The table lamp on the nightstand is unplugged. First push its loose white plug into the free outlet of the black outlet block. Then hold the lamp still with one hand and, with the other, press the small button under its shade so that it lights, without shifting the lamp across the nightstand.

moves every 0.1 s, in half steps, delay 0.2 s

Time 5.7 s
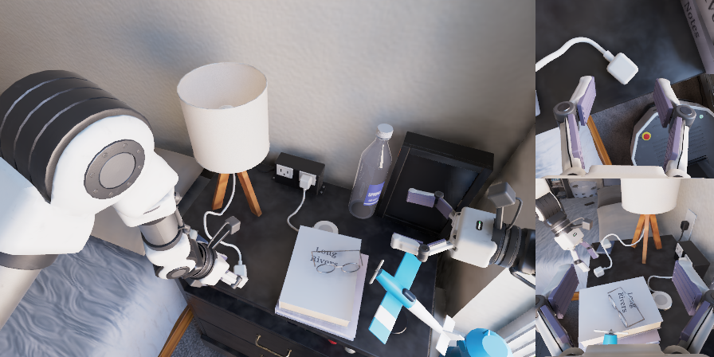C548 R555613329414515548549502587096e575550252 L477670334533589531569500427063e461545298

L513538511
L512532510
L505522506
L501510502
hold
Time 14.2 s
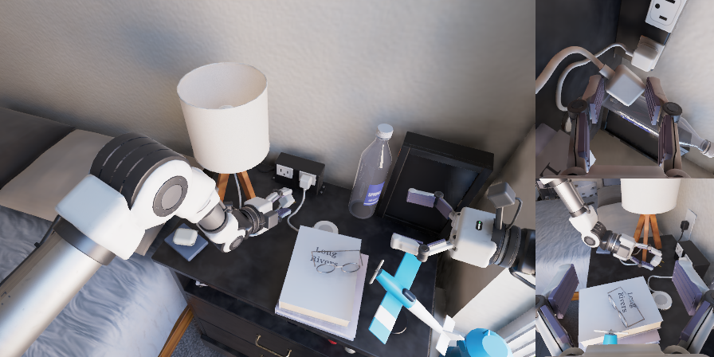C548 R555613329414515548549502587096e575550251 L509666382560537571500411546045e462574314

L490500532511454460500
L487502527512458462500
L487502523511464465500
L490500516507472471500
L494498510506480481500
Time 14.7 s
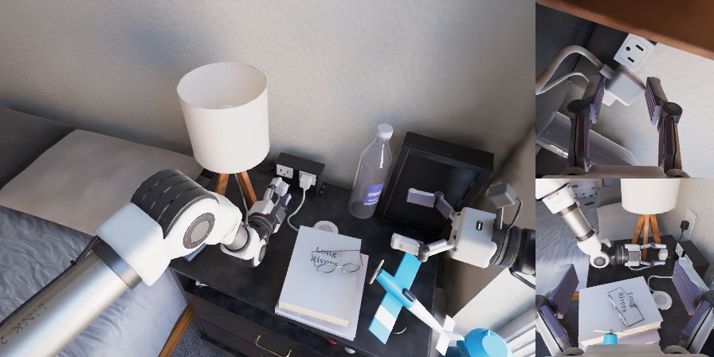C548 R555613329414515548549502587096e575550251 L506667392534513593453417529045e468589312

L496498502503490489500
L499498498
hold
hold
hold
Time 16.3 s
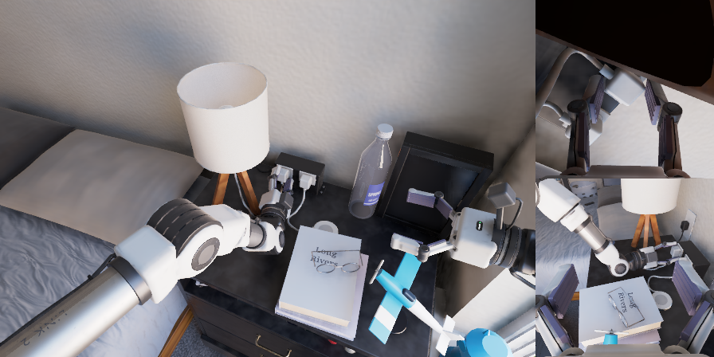C548 R555613329414515548549502587096e575550251 L508668405519504598437424516045e467604313

L509498525
L510498528
L511498530
L510498528
L508498520
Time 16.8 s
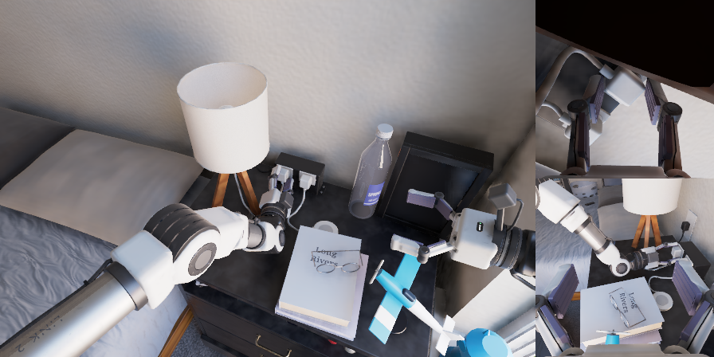C548 R555613328414515548549501587096e575551252 L508668405519506598437424517045e467606313

L504498512
L500498504
L497498499
L498498496
hold
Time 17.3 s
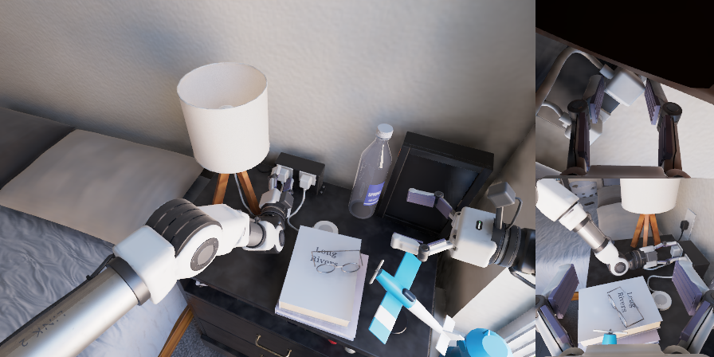C548 R556613329414515548549502587096e576551252 L508668405520506598438424517044e467604313

L498498496
hold
L498498496502500499511
hold
hold
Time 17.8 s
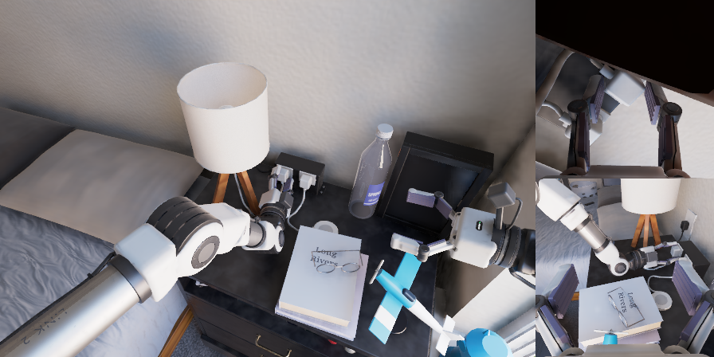C548 R555613329414515548549502587096e576550251 L508668405520505598438424517045e467603313

hold
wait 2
R496500502500500500497 L498498496
R485506510499502498500 L494496480
R469516523499504498491 L489494463
R451526539499506498500 L482484440501504497500
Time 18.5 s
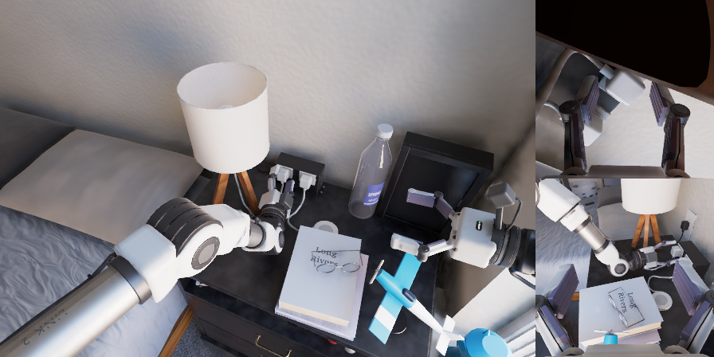C548 R555613329414515548549502587096e575550252 L508669405520504598437424516056e467604313

R435536552498508496494 L474474425503510492491
R423544563497510495500 L465458421502514483500
R418546568499510494493 L457448428503512476477
R417550571500510496500 L445440438502508470500
R417550571498512496493 L435440449500502466480
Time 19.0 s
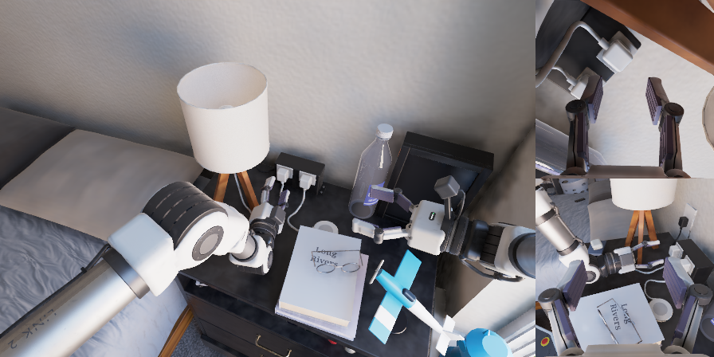C548 R542621341417518552554502584080e564554262 L503663389527502596434427520047e471590310

R416550571498512496500 L421442462499494464500
R416548569499512494494 L415446477498490465488
R416552569500512496500 L416446486498488465500
R418552568498510496494 L423448491499488469495
R425552564499508498500 L442458497501488477500
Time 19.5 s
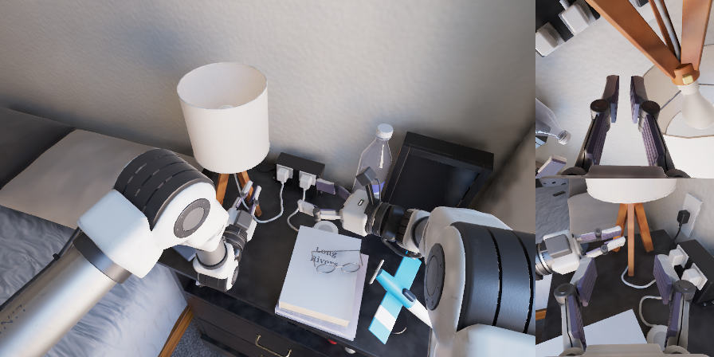C548 R521635360422522559560501580058e544566275 L486649377527495596416450521004e468574309

R431550559501506497495 L461468498501492486500
R438550553 L479480500503496492500
R443548546
R455538535 L499496498
R470526525
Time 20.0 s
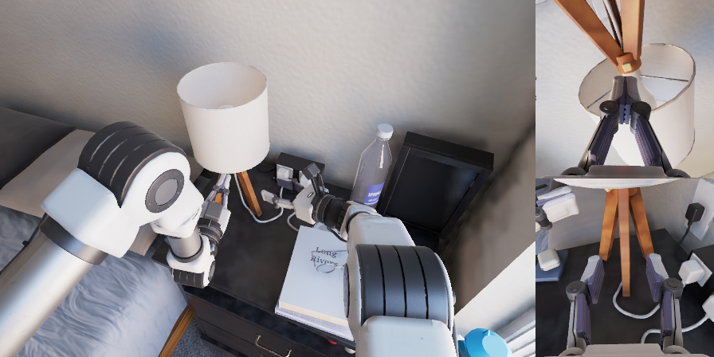C548 R501649377426525562564500577046e532585282 L473640376519492598407466515000e462566311

R486510512
R496502502500502500497
hold
hold
hold
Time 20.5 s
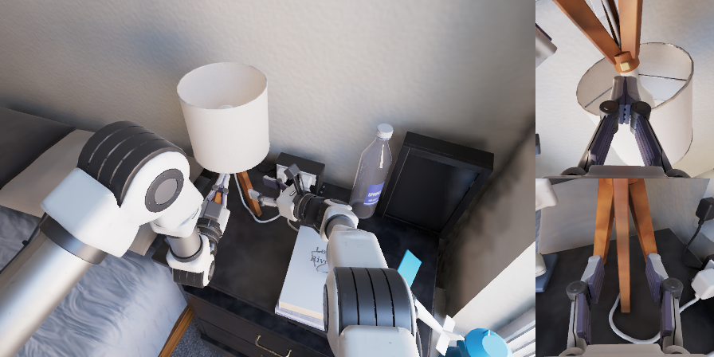C548 R494655383426525563565500576043e529598283 L472639376518491598407466514000e462566311

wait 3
R501496493 L503498496
R500496491
hold
R500496496
hold
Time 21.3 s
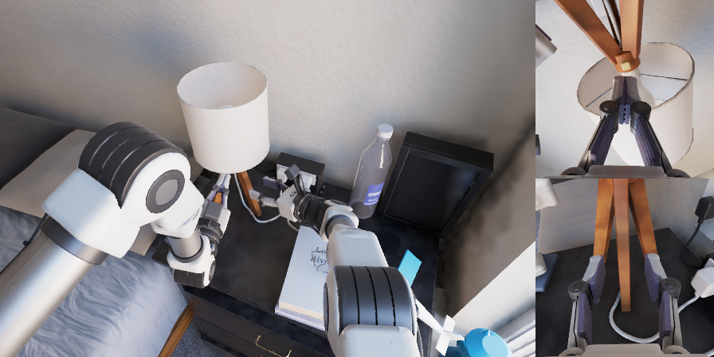C548 R494655383426525563565500576043e529597283 L473639376518491598407466514000e463566311

R500498496500500500496
R490506503499502498500 L503496505
R479516511496502497495 L503496514
R471520518496502497500 L501496520
R470518520498502496497 L500496522
R474512518 L501494520
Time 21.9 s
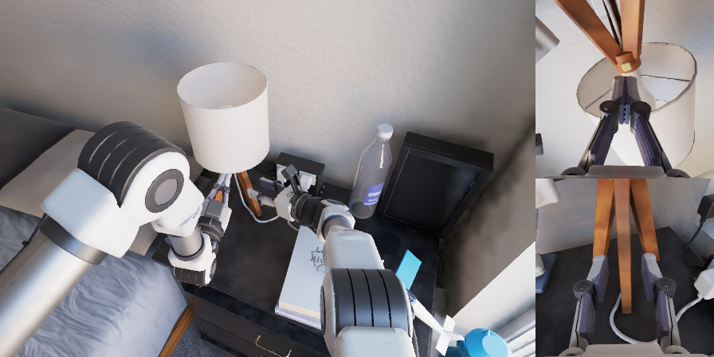C548 R492657384427526563565500576035e527600283 L473639378518491598407466514000e462566311

R478508514 L501494515
R485502506e488620473 L501496511
Re491592475 L503498505
hold
L501496497
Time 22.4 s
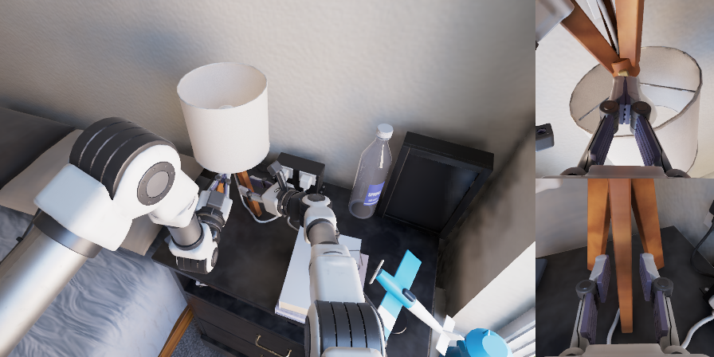C548 R485661390428528563566500575032e524622280 L473639383518491598407466514000e459566313

hold
R501496493
R503496492500502500478
hold
hold
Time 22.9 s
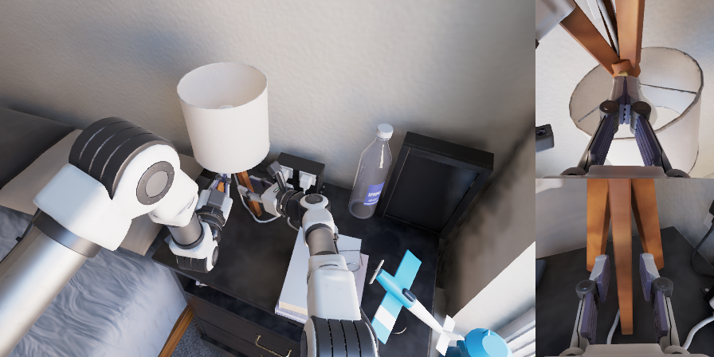C548 R485661390428528563566500575032e523626279 L473638383518491598407466514000e459566313

hold
hold
R501496493501500502494
hold
hold
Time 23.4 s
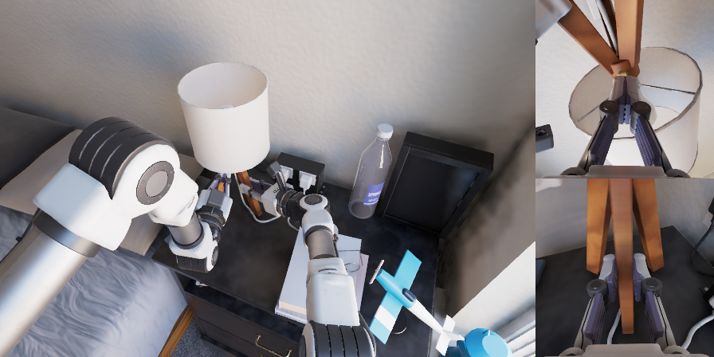C548 R485661390428528564566500575016e523629278 L473639383518491598407466514000e459566313

R500496491500500500500
hold
hold
L502498504
L505498509
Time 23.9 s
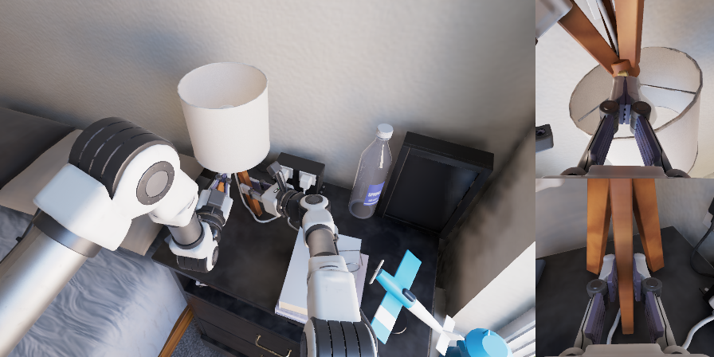C548 R485661390428528564566500575016e523627278 L473639383518491598407466514000e459566313

L505498513
L505498513
L504498512
L503496510
L503496505
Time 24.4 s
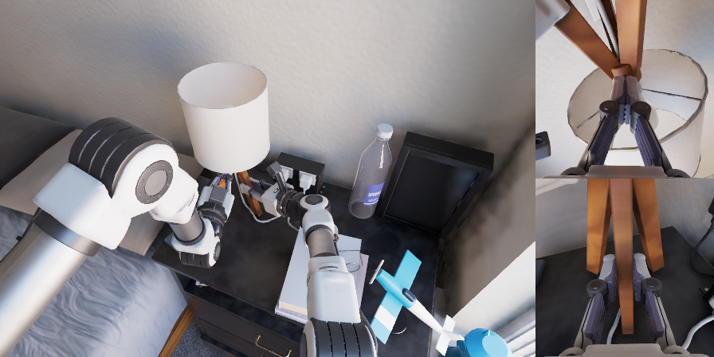C548 R485661390428528564566500575016e523627278 L474639386518491598407466514000e458567314

hold
L499496489500500500500
L497496477
L494498463
L493498456
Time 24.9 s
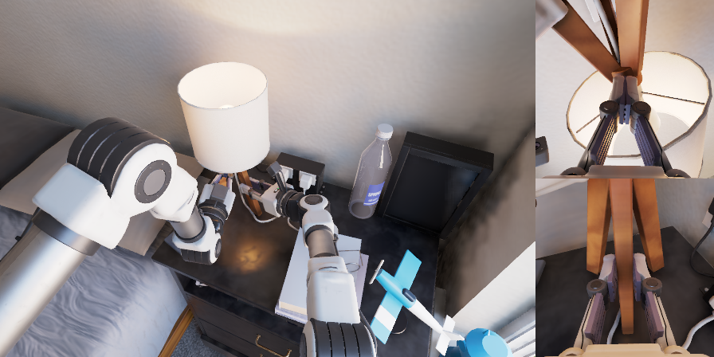C548 R485661390428528564566500575016e523628278 L474639387518491598407466514000e458567314

L495498469
hold
hold
hold
R500496491500500500526 L497498481
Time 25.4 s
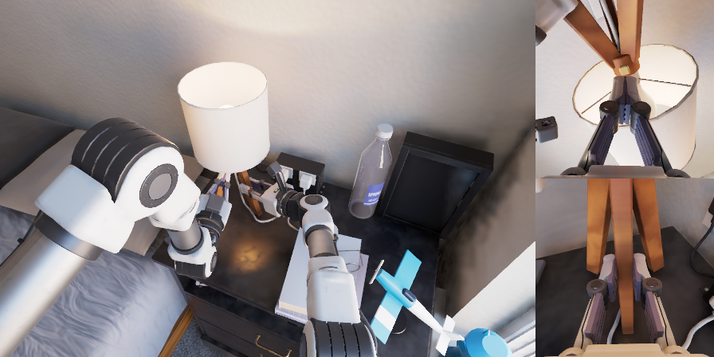C548 R485661390428528564566500575016e523627278 L473639380518491598407466515000e461566312

L495498464
L492496455
L492496455500500500500
R503494492e506482508 L496498471
Re506472511
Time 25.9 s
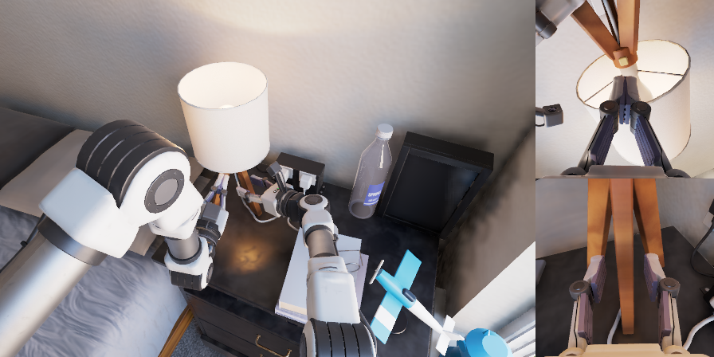C548 R485661390428528564566500575042e523628278 L472638373519492598407466515000e463565310

Re507466512 L499498498500500500516
R506496486e510430519 L493498483498502501500
R518488475e517398523 L485494463494502501540
R534480462500500500500e521390518 L476492450490504503526
R545478452500498500511 L473492449488506504521
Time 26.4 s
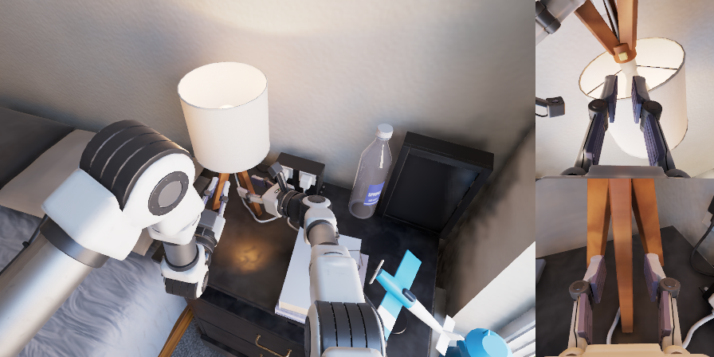C548 R486661389428527564566500575042e524618281 L470639369519493598407466516025e465564308

R551472446 L475492457488506502500
R556464443497498499521 L480492466489504501500
R556462443 L486496478494502501500
R552462448498498501504 L494496489
R541470458
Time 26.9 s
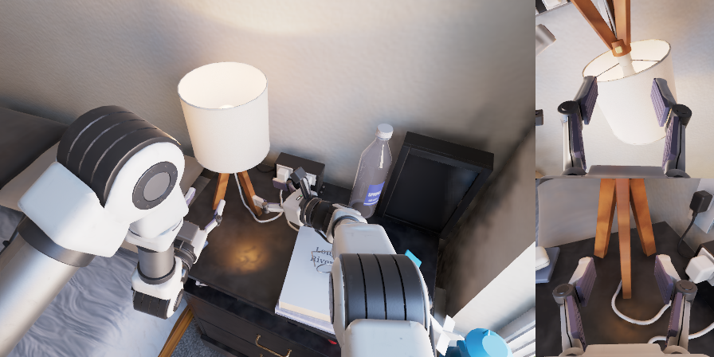C548 R499653377428527564567500574063e529589283 L464637358524503597409466523058e464558306

R530480471
R516490483
hold
hold
hold
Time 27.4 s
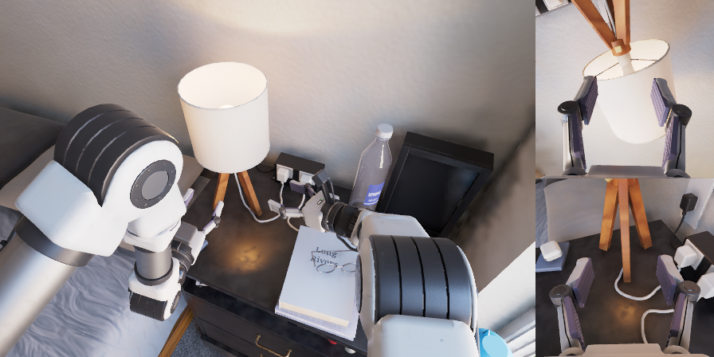C548 R508647370428527564566500575067e534576280 L464637358524504597409466524058e463557306

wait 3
R499500498
hold
R498498496
hold
hold
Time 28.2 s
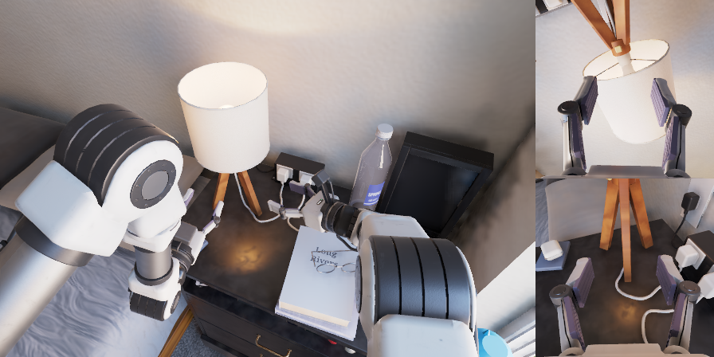C548 R508648370428528563566501575067e534577280 L464637358524504597409466524058e463557306

hold
hold
hold
hold
hold
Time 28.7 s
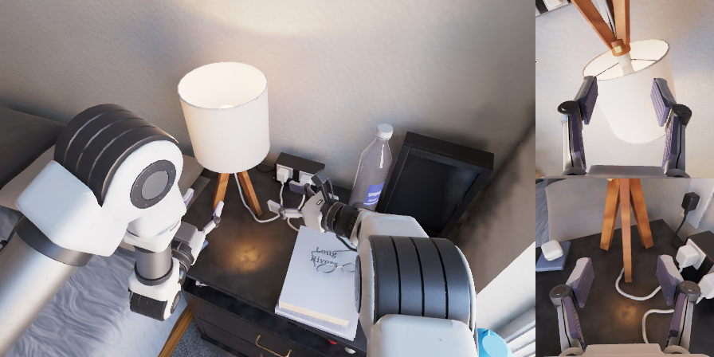C548 R507648370428528563566501575067e534577280 L464637358524504597409466524058e463557306

hold
hold
hold
hold
hold
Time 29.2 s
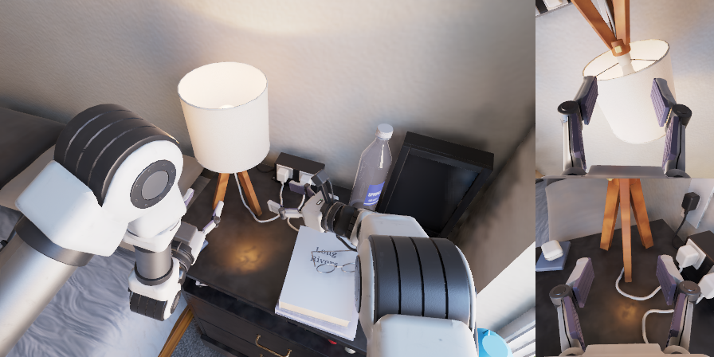C548 R507648370428528563566501575067e534577280 L464637358524504597409466524058e463557306

done
